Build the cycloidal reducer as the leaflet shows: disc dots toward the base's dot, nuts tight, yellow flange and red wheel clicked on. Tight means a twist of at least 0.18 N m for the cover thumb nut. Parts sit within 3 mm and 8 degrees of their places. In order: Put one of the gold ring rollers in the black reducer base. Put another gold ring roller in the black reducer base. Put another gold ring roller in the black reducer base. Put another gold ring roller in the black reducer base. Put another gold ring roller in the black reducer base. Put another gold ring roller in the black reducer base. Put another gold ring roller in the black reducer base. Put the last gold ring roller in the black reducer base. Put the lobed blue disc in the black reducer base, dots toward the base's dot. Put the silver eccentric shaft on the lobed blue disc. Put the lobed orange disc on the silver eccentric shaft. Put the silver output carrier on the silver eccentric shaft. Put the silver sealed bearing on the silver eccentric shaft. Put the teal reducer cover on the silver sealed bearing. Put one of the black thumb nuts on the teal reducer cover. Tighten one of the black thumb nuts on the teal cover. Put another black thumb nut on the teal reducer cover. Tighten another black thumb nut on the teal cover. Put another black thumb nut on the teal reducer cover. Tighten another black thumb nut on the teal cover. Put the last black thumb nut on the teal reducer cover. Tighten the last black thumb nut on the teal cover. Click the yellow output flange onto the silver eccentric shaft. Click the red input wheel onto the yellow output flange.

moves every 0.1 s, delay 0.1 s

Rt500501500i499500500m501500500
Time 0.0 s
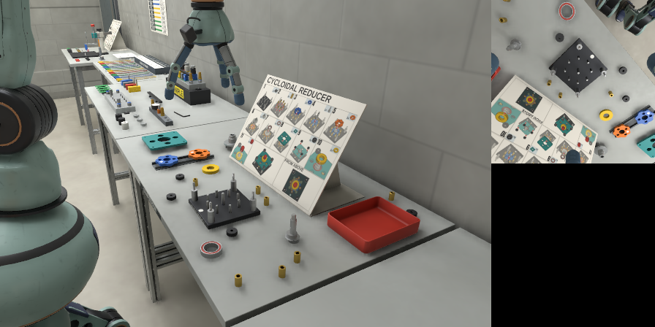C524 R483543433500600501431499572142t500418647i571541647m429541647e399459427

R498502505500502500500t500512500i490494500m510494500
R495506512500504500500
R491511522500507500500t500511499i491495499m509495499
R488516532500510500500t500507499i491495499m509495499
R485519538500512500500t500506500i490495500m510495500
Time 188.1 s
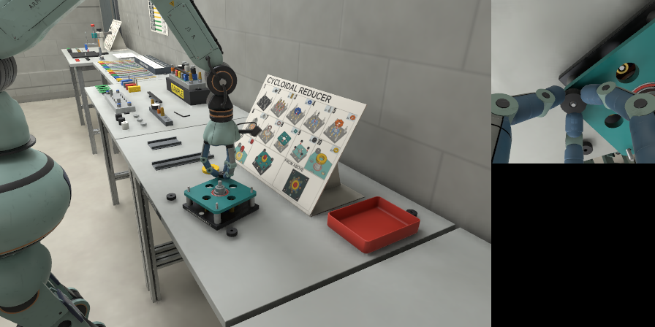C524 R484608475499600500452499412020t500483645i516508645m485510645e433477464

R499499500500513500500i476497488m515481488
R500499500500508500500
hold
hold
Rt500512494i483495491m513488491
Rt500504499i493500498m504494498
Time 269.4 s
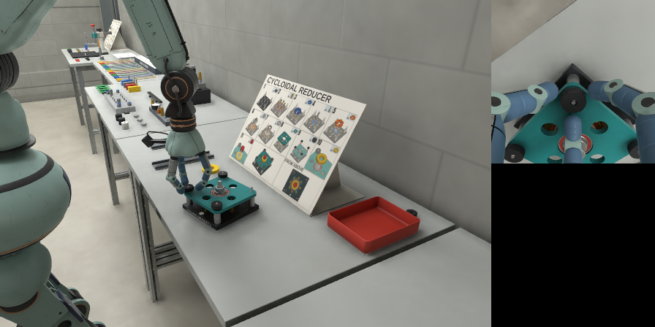C524 R464608455500600501546499589035t500475646i522512647m478513647e426467454

R500500500500442500500
R500500500500441500500
R500500500500442500500
R500500500500441500500
R500500500500442500500
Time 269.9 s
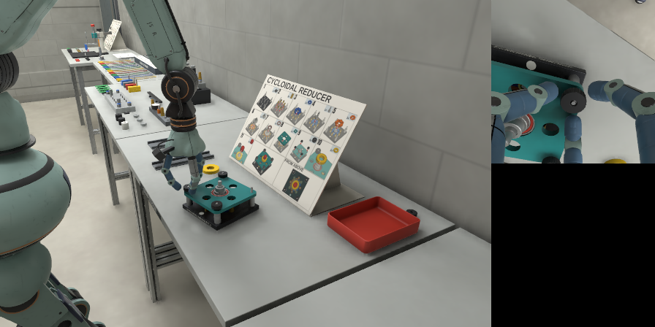C524 R464608455500600500451500587035t500475646i522512647m478513647e426467454

R500500500500446500500
R500500500500466500500
R500500500500488500500
hold
hold
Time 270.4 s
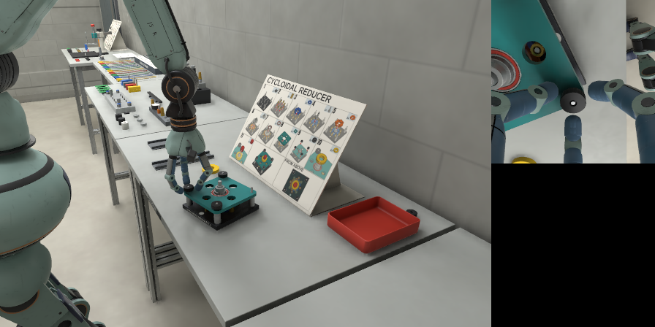C524 R464608455499600500402499520035t500475646i522512647m478513647e426467455

hold
hold
hold
R500501500
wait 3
R500501500500501500500t500504500i495497500m504497500
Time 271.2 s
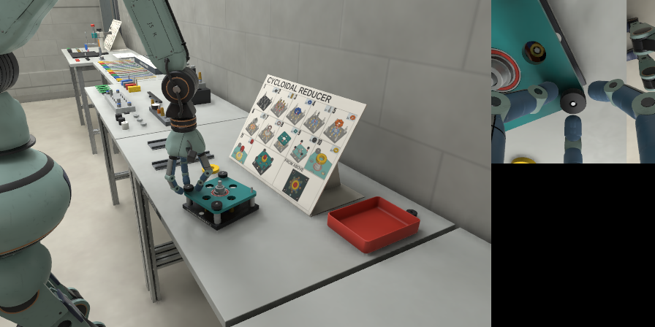C524 R464608455499600500402499520035t500475646i522512647m478513647e426467455

R500502501500504500500
R500502501500512500500t500504500i495497500m505498500
R500501500500522500500t500504501i496498500m505498500
R500500500500537500500t500502499i496498498m504498498
R500500500500550500500t500507497i489494494m509494495
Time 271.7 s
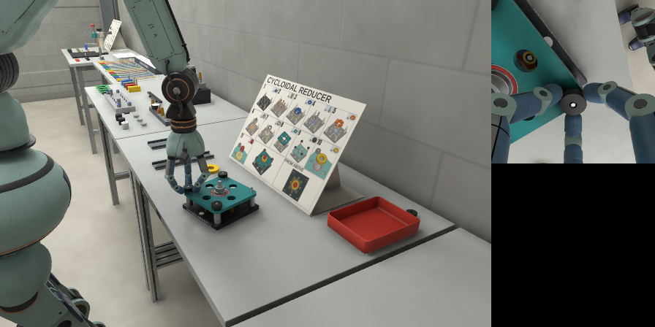C524 R464609455499600500410499545024t500480647i517509647m483510647e427468455

R500500500500557500500t500511494i483492490m515491491
R500499500500559500500t500514493i481491489m517490490
R500499500500559500500i481491489m517490490
R500499500500557500500
R500499500500558500500
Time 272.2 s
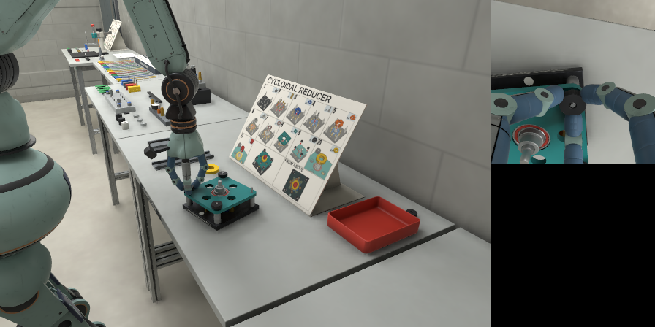C524 R464609455500600501496499600020t500482645i516508646m485509645e427468455

R500499500500559500500
R500499500500559500500
R500499500500558500500
R500499500500559500500
R500498500500558500500
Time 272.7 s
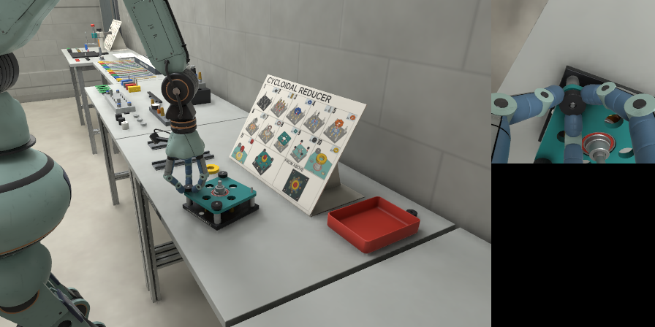C524 R464609455500600500588500548020t500482645i515508646m485509645e427468455

R499498500500558500500
R499499500500557500500
R500499500500559500500
R500498500500558500500
R499498500500559500500
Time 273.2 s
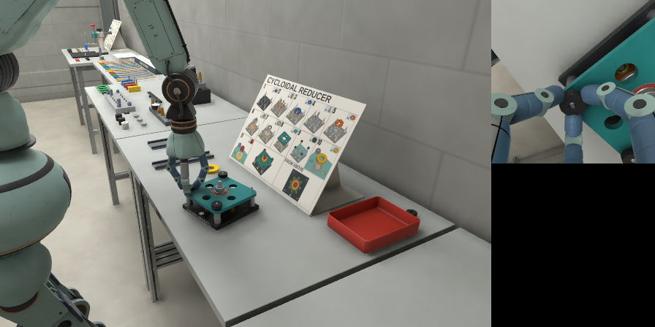C524 R464609455500600500583500444020t500482645i515508646m485509646e427468455

R499499500500559500500
R500499500500558500500m517489490
R500498500500558500500
R500498501500559500500
R500498501500558499500
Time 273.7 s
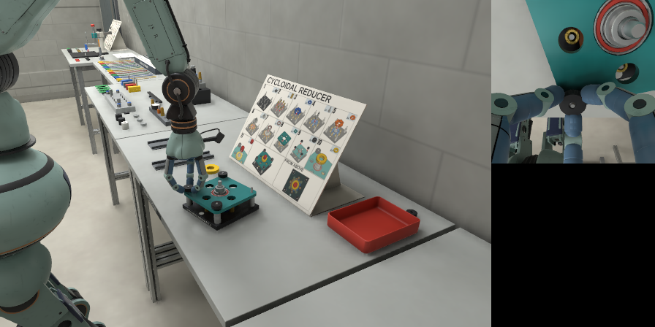C524 R464609455499600500486500401020t500482645i515508646m485509646e427468455

R500498500500558499500
R500498501500559500500
R500498501500559500500
R500498500500555500500
R500498500500534500500
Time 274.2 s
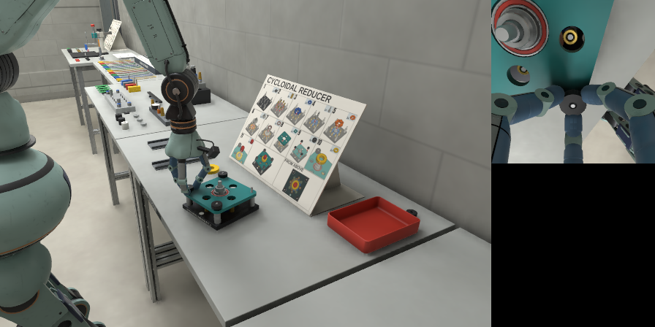C524 R464609455500600501406500467020t500482645i516508646m485509646e427468455

R500498501500512500500
hold
hold
R500498500500498500500t500510496i486492493m513492493
R500498500500495500500t500503499i495497498m505497498
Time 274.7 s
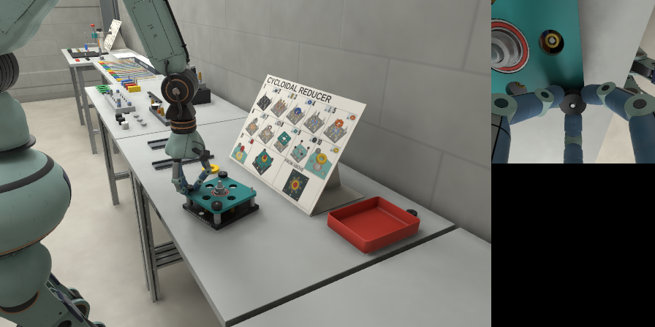C524 R464609455500600501401500487020t500482645i516508646m485509646e427468455

R500498500500488500500t500499500i501501500m499501500
R500498500500479500500t500497500i503501500m498502500
R500498501500465500500t500496499i504502499m497502499
R500499500500452500500
R500500500500447500500t500499500m498501500
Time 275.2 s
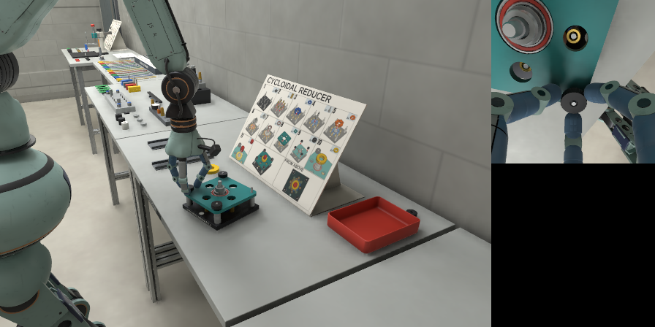C524 R464608456500600501416500446027t500478645i519510646m482511646e427468455

R500501500500445500500t500499501i502501501m498501501
R500501500500445500500t500499501i502501501m498501501
R500500500500445500500t500498501m498501501
R500500500500446500500i501501500
R499500500500446500500m498501500
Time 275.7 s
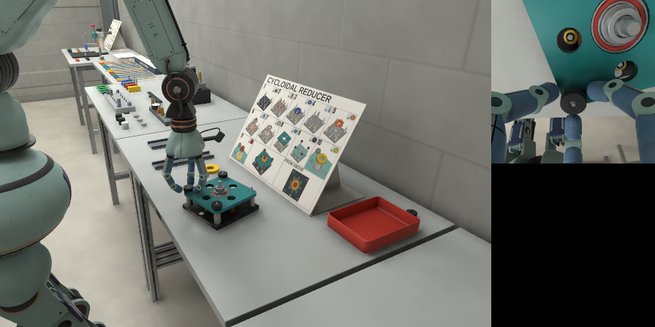C524 R464608455500600500504500400032t500476646i521512646m479512646e427468455

R499500500500446500500t500499500
R500500500500445500500
R500500500500446500500
R500500500500446500500
R500500500500445500500
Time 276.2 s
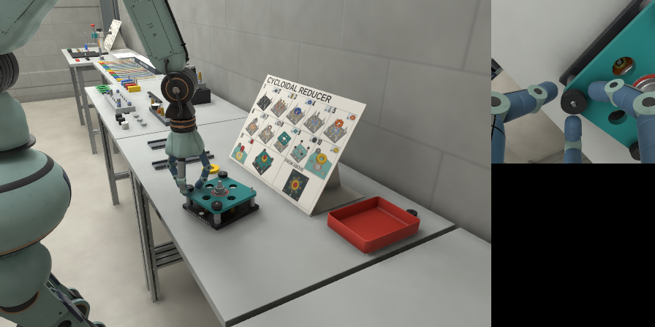C524 R464608455500600500588500452035t500475646i522512646m478513646e427468455

R500500500500446501500
R500500500500446501500
R501500500500446500500
R500500500500445500500
R500500500500445500500
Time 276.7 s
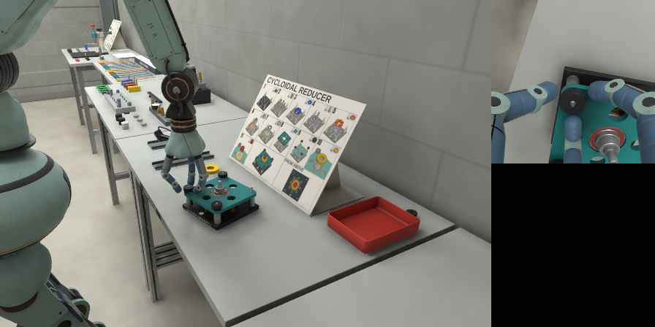C524 R464608455500600500586500551035t500475646i522512646m478513646e427468455

R500500500500446500500
R500500500500445500500
R500500500500445500500
R500500500500449500500
R500500500500468500500
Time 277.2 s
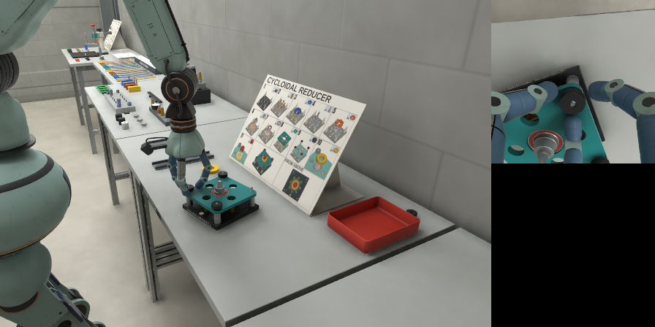C524 R464608455500600500500500600035t500475646i522512646m478513646e427468455

R500500500500489500500
hold
hold
R500500500500502500500t500505500i496498500m504498500
R500500500500504500500
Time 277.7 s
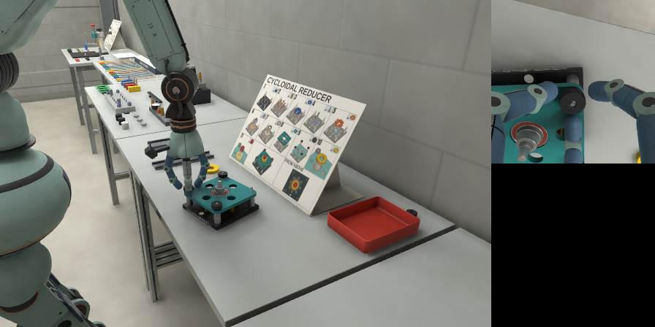C524 R464608455500600501482499598035t500475646i522512646m478513646e427468455

R500500500500509500500
R500500500500516500500t500505500i496498500m504498500
R500500500500531500500i496498500m504498500
R500500500500545500500t500501500i499500500m500499500
R500500500500551500500t500507497i492496496m507495496
